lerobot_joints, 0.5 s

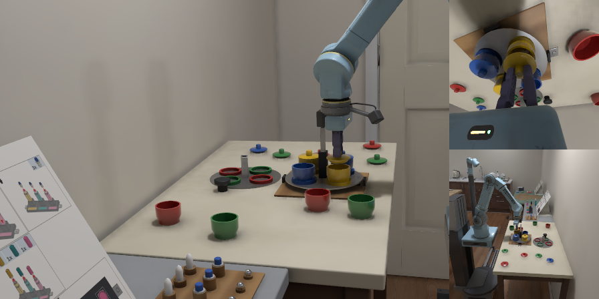R joints 18 15 10 128 -15 44 -12, 419 -64 957, -1 0 -100, 9 100 0, 13. Torso joints 489. Base. Camera 267 1208 1287, 31 -92 -24, -95 -30 -6
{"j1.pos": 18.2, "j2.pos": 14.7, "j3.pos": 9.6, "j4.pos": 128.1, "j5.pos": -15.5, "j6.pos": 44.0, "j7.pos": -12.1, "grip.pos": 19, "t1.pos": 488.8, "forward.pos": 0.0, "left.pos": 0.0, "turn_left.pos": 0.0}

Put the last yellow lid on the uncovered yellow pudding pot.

{"j1.pos": 18.1, "j2.pos": 16.1, "j3.pos": 9.5, "j4.pos": 127.3, "j5.pos": -15.9, "j6.pos": 45.2, "j7.pos": -12.3, "grip.pos": 0, "t1.pos": 488.8, "forward.pos": 0.1, "left.pos": 0.0, "turn_left.pos": 0.0}
